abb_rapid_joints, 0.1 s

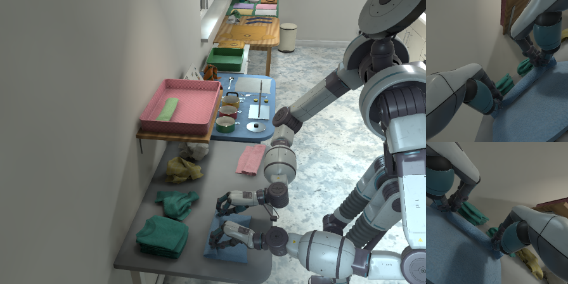R joints 55 13 -95 95 -40 -82 91, 601 183 791, 67 -2 -75, 74 17 65, 0, tips 20 48 154, 30 60 154, 6 61 155. L joints -3 38 -9 107 -37 -12 64, 600 347 786, 66 1 -75, -74 19 -65, 0, tips 21 -45 154, 30 -63 155, 6 -62 154. Torso joints 534. Base. Camera 456 1285 1892, 13 -82 -56, -99 -15 -1
T_ROB_R: MoveAbsJ [55.0,12.9,-95.2,94.7,-39.5,-81.8,90.7], vmax, fine, tool0;
T_ROB_R: g_MoveTo 0.0;
T_ROB_R: Set_thumb [20.2,48.4,154.2];
T_ROB_R: Set_index [30.2,59.8,153.9];
T_ROB_R: Set_middle [5.6,61.5,154.5];
T_ROB_L: MoveAbsJ [-2.8,37.9,-8.9,107.4,-36.7,-11.7,63.6], vmax, fine, tool0;
T_ROB_L: g_MoveTo 0.0;
T_ROB_L: Set_thumb [21.1,-44.7,154.1];
T_ROB_L: Set_index [30.2,-62.5,154.7];
T_ROB_L: Set_middle [5.9,-62.4,154.5];
Set_torso [534.4];
Set_base [0.0,0.0,0.0];

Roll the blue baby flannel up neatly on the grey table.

T_ROB_R: MoveAbsJ [54.9,12.7,-95.5,94.8,-38.1,-82.4,90.7], vmax, fine, tool0;
T_ROB_R: Set_thumb [22.4,60.6,150.5];
T_ROB_R: Set_index [29.7,55.5,151.7];
T_ROB_R: Set_middle [5.9,58.4,152.9];
T_ROB_L: MoveAbsJ [-3.2,39.2,-9.9,107.7,-35.6,-12.8,63.8], vmax, fine, tool0;
T_ROB_L: Set_thumb [22.5,-57.5,150.1];
T_ROB_L: Set_index [29.7,-57.8,152.3];
T_ROB_L: Set_middle [6.2,-60.0,152.3];
Set_base [0.2,0.0,0.0];
